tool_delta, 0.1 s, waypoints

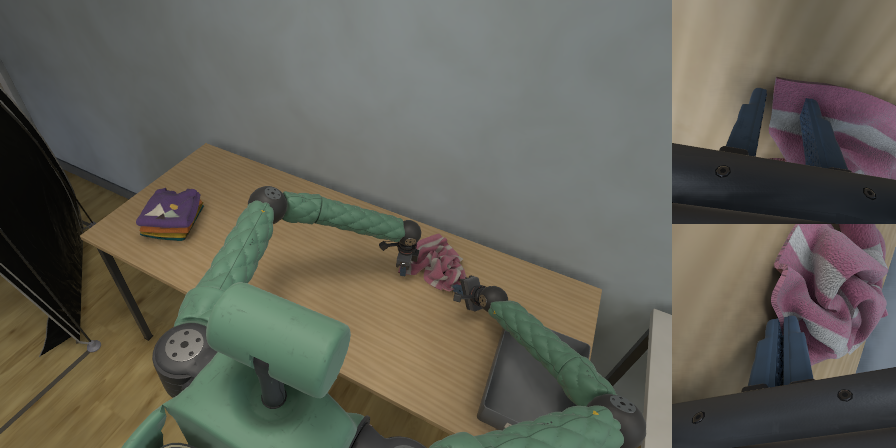R 452 1310 1012, -30 64 71, -26 -77 59, 3. L 270 1311 1104, 5 100 6, 32 -8 94, 31. Base. Camera 1332, 1 70 72, 100 -1 0

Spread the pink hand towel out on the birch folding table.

R500500499500500500497 L500500503500499500500 B500500500
